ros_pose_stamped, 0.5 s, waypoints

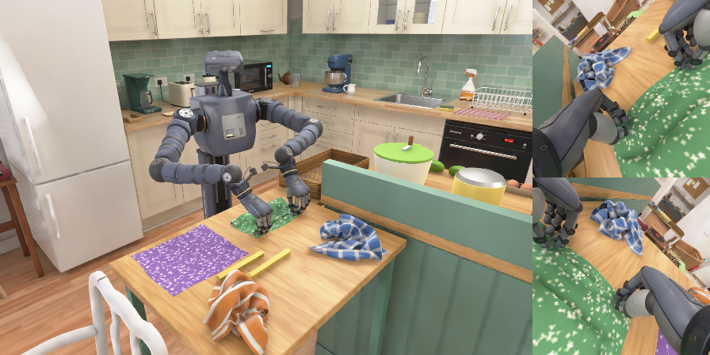R 662 -226 16, 0 5 -100, 93 36 2, 0, tips 15 39 125, 21 52 126, 4 54 126, -13 54 122, -28 56 110. L 633 -56 15, 1 -6 -100, -100 5 -1, 6, tips 14 -34 125, 21 -54 126, 4 -56 125, -13 -52 122, -27 -56 109. Base. Camera 1550 -851 679, -74 54 -40, 59 81 -2
right_pose: {position: {x: 0.6615, y: -0.2257, z: 0.0157}, orientation: {x: -0.567, y: -0.824, z: -0.021, w: 0.015}}
right_gripper: {position: 0.0000}
right_thumb: {thumb_x: 0.0147, thumb_y: 0.0387, thumb_z: 0.1252}
right_index: {index_x: 0.0211, index_y: 0.0516, index_z: 0.1260}
right_middle: {middle_x: 0.0043, middle_y: 0.0543, middle_z: 0.1256}
right_ring: {ring_x: -0.0128, ring_y: 0.0543, ring_z: 0.1217}
right_little: {little_x: -0.0278, little_y: 0.0557, little_z: 0.1097}
left_pose: {position: {x: 0.6331, y: -0.0556, z: 0.0152}, orientation: {x: 0.689, y: -0.725, z: 0.023, w: 0.016}}
left_gripper: {position: 0.0055}
left_thumb: {thumb_x: 0.0142, thumb_y: -0.0343, thumb_z: 0.1246}
left_index: {index_x: 0.0211, index_y: -0.0539, index_z: 0.1263}
left_middle: {middle_x: 0.0043, middle_y: -0.0557, middle_z: 0.1251}
left_ring: {ring_x: -0.0131, ring_y: -0.0518, ring_z: 0.1220}
left_little: {little_x: -0.0275, little_y: -0.0556, little_z: 0.1091}
base: {forward: 0.0000, left: 0.0000, turn_left: 0.000}

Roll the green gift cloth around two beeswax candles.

right_pose: {position: {x: 0.6586, y: -0.2279, z: 0.0089}, orientation: {x: -0.567, y: -0.823, z: -0.019, w: 0.017}}
right_thumb: {thumb_x: 0.0164, thumb_y: 0.0547, thumb_z: 0.1206}
right_index: {index_x: 0.0206, index_y: 0.0433, index_z: 0.1232}
right_middle: {middle_x: 0.0041, middle_y: 0.0489, middle_z: 0.1240}
right_ring: {ring_x: -0.0128, ring_y: 0.0467, ring_z: 0.1217}
right_little: {little_x: -0.0279, little_y: 0.0488, little_z: 0.1087}
left_pose: {position: {x: 0.6305, y: -0.0555, z: 0.0092}, orientation: {x: 0.689, y: -0.724, z: 0.020, w: 0.016}}
left_gripper: {position: 0.0000}
left_thumb: {thumb_x: 0.0153, thumb_y: -0.0439, thumb_z: 0.1248}
left_index: {index_x: 0.0211, index_y: -0.0469, index_z: 0.1243}
left_middle: {middle_x: 0.0044, middle_y: -0.0496, middle_z: 0.1253}
left_ring: {ring_x: -0.0121, ring_y: -0.0468, ring_z: 0.1220}
left_little: {little_x: -0.0278, little_y: -0.0491, little_z: 0.1091}
